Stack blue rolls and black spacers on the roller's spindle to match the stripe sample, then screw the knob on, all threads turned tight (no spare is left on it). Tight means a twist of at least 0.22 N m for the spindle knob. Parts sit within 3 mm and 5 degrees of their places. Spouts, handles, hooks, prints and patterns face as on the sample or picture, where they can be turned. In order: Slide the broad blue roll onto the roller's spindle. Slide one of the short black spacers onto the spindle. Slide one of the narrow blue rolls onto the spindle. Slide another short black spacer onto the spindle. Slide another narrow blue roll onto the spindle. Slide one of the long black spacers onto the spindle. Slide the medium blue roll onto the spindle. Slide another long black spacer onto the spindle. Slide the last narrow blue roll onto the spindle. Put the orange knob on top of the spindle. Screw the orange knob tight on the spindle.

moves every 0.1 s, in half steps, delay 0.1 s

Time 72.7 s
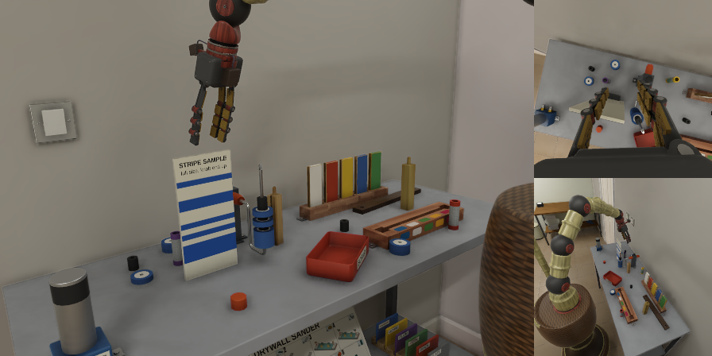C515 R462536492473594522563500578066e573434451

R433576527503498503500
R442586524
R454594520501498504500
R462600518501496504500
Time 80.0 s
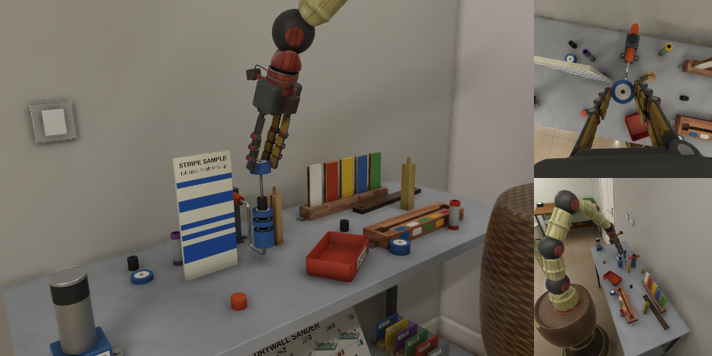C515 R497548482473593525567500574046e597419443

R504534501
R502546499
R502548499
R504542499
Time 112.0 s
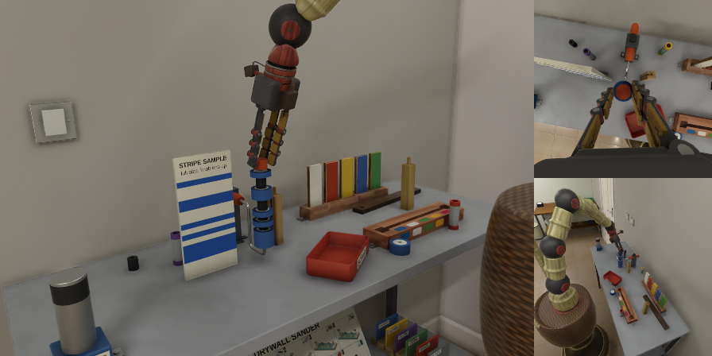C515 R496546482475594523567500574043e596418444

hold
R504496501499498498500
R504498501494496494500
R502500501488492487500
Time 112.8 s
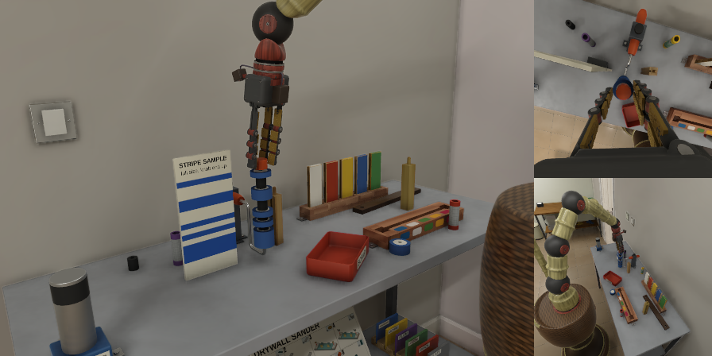C515 R496546482487599510560499580042e591421448

R502498501486488481500
R502498501489490485500
hold
hold
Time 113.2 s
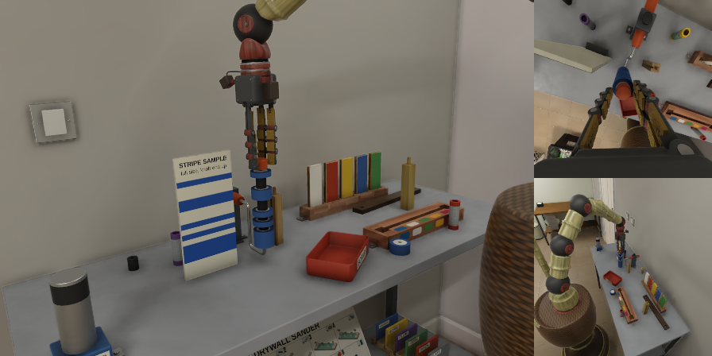C515 R496547483500600500553500585042e584426452

hold
hold
hold
hold
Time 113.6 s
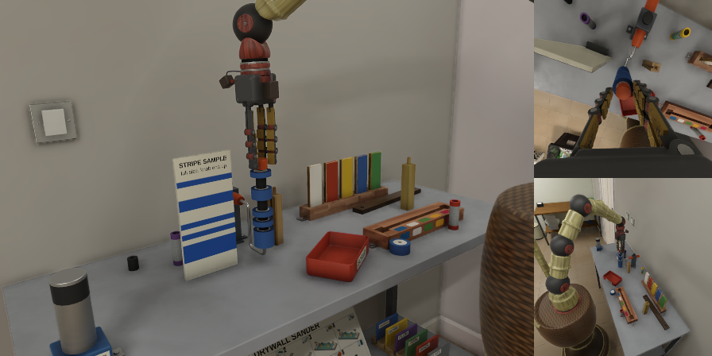C515 R496547483500600500553500585042e583426452

hold
R502496501500500500480
hold
hold
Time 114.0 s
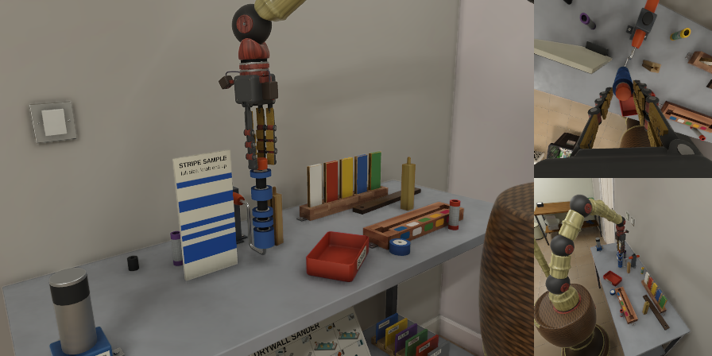C515 R496547483500600500553500585042e583426453

R502496501500508500500
R502496501500546500500
R504496499502588499500
R504496499502608499500
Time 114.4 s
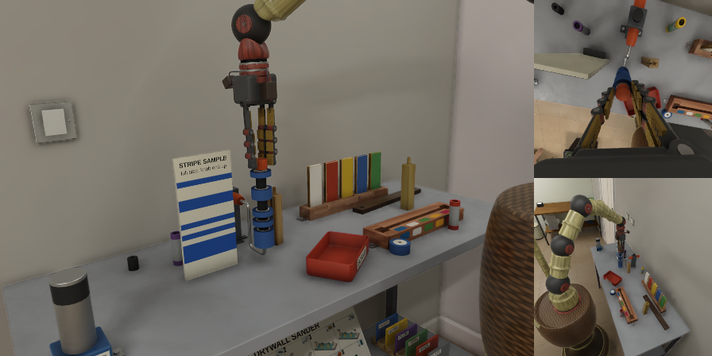C515 R495547483500600500571500570032e583427453

R504496499502610501500
R504496499502610501500
R504496499500612500500
R504496499500612500500
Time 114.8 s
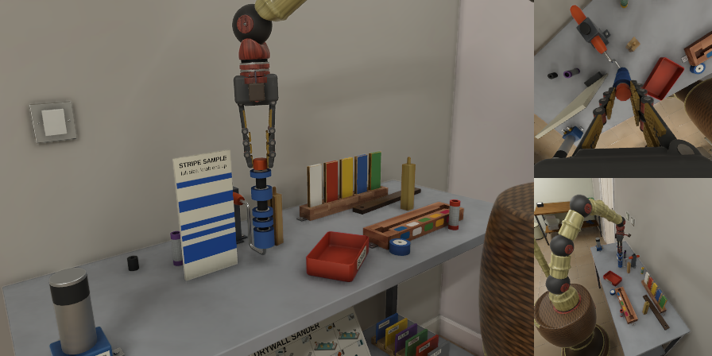C515 R496547483500600500599500484030e583426453

R504496499500610500500
R502496499500610500500
R502496499500612500500
R502496499502612499500
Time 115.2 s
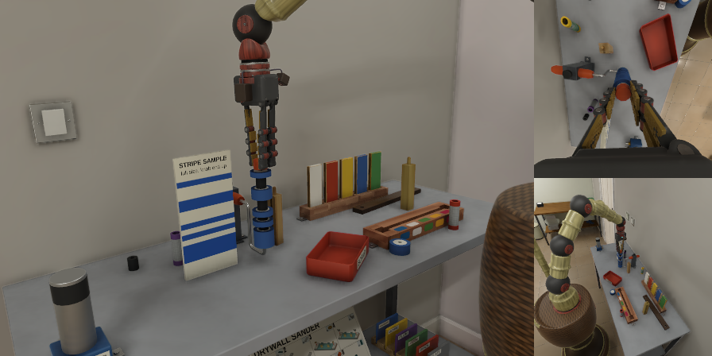C515 R496547483500600500555500416030e583427453

R502496499502612499500
R502496499500612500500
R502496499501610502504
R502496499502610501500
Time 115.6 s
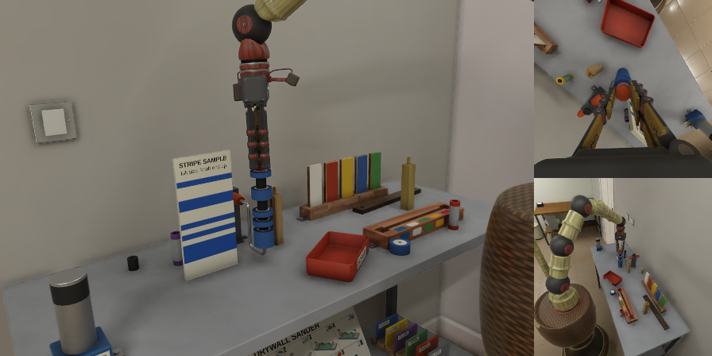C515 R496547483500600500475500403030e583427453

R502496499502612499500
R502496499502612499500
R502496499502610499500
R502496499502610501500
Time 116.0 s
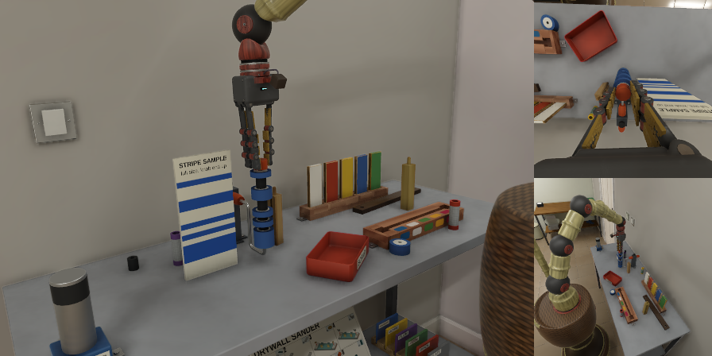C515 R496547483500600500411500454030e583427453

R502496499502612501500
R502496499502612499500
R502496501502612499500
R502496501502610499500
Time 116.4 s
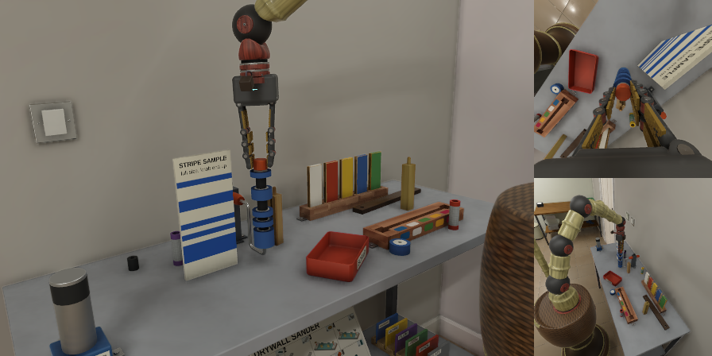C515 R496547483500600500406500535030e583427453

R502496501502610499500
R502496501502612499500
R502496501502612501500
R502496501502610501500
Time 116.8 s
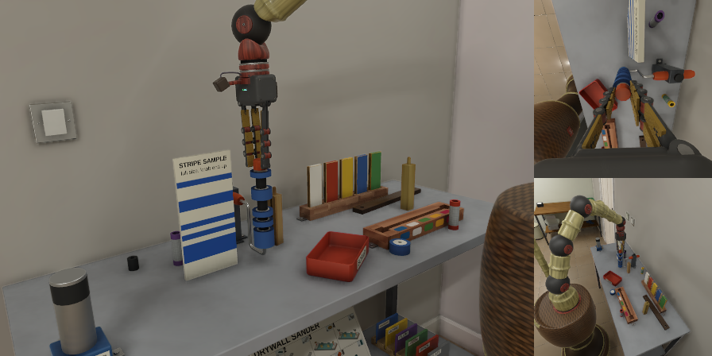C515 R496547483500600500453501589030e583427453

R502496501502604499500
R502496501502566499500
hold
hold
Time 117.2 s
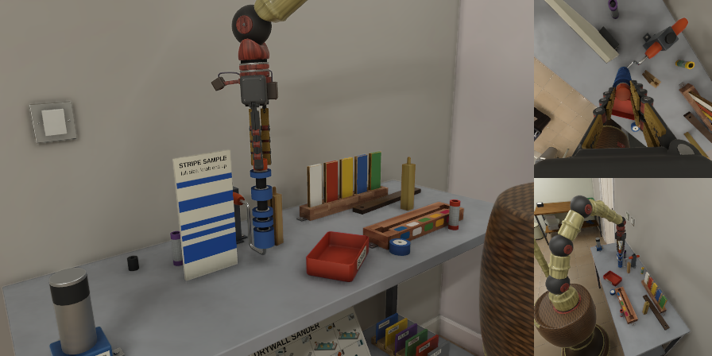C515 R496547483500600499512501599030e583427453

hold
R504496501502500499510
hold
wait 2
R504496499
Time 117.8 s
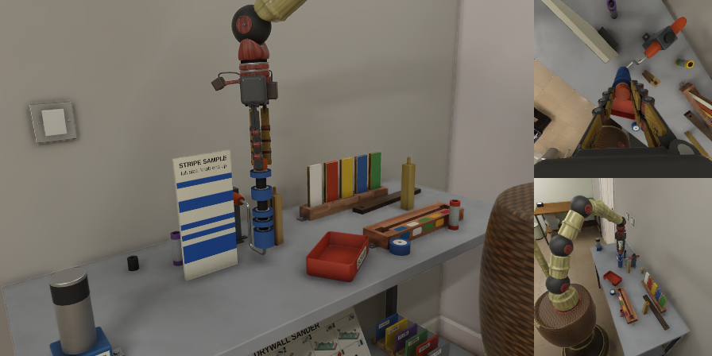C515 R496547483500600500512500599036e583427453

hold
R503496497501474502500
R502496499501430502500
R504496499498400501500
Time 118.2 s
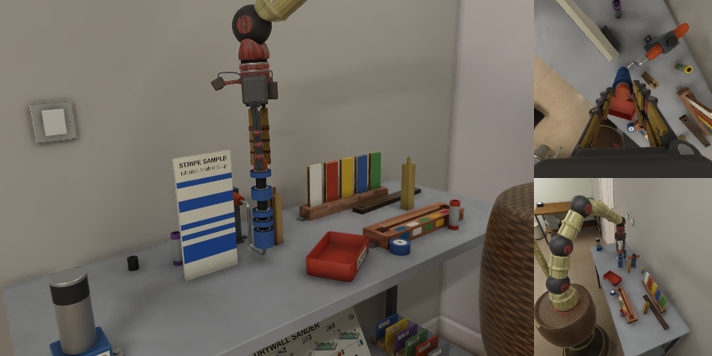C515 R496547483500600500497500600040e583427452

R504496499498392499500
R504498501500390500500
R502498501500390500500
R504496499498390501500
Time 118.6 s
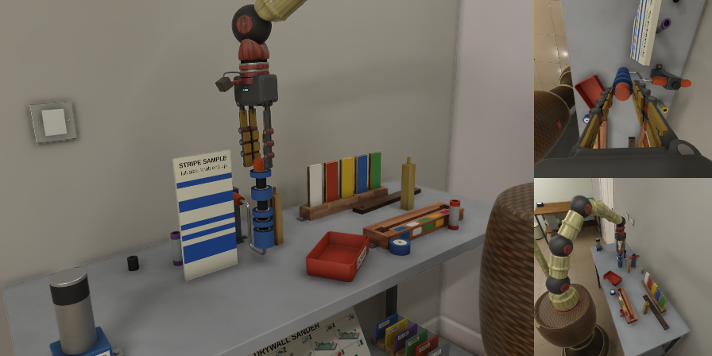C515 R495547483500600500419500559040e583427452

R504496499498388501500
R504496501498388501500
R504496501498390501500
R504496499500390500500
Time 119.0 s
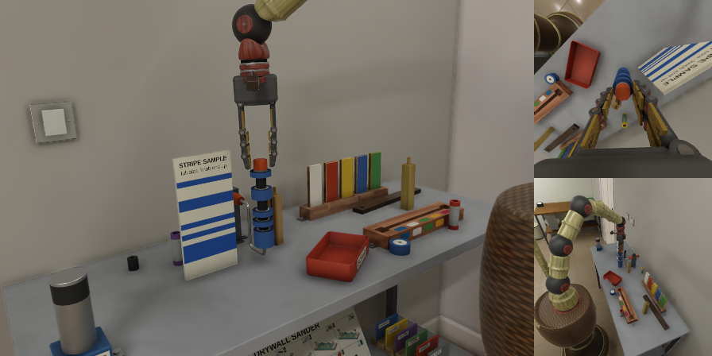C515 R496547483500600500402500479040e583427453

R504498499500390500500
R504496499498390501500
R502496501498390501500
R502496501500388500500
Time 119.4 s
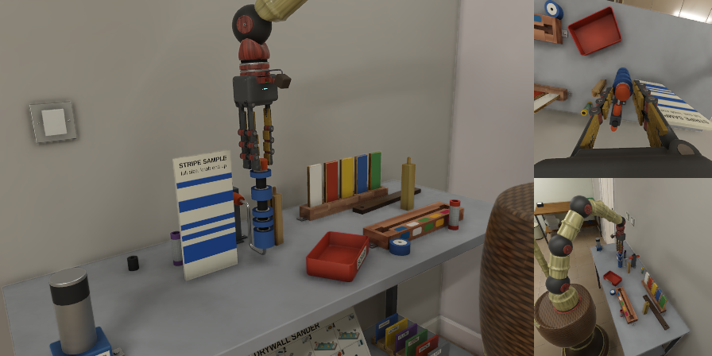C515 R496547483500600500441500419040e583427452

R504496499500388500500
R504496499498390501500
R502496499498390501500
R502496501500390500500
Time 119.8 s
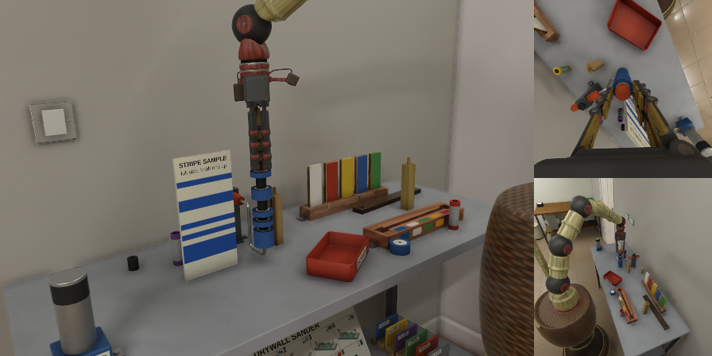C515 R496547483500600500530500405040e583428453

R502496501500390500500
R504496499498390501500
R504496499498388501500
R504496499499388502500
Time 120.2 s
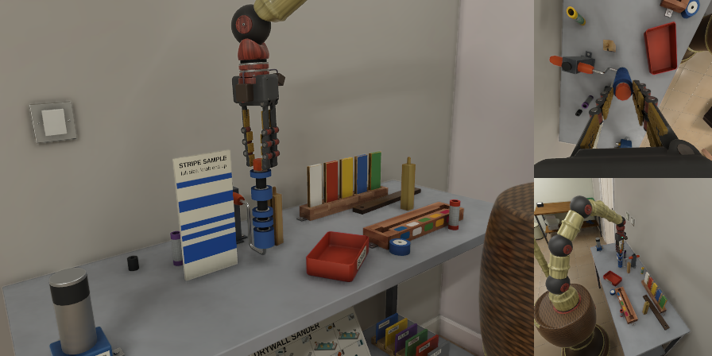C515 R496547483501600500586499449040e583428452

R502496499499390502500
R504496501500390500500
R504496501500390500500
R502496499498390501483
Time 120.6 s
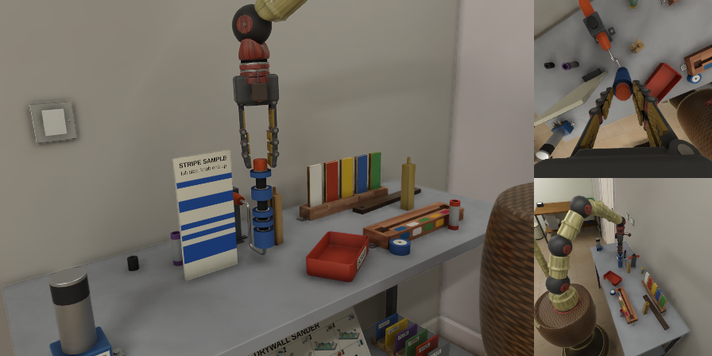C515 R496547483500600500592500539040e584428452

R502496499498390501500
R504496499500414500500
R504496499500458500500
hold
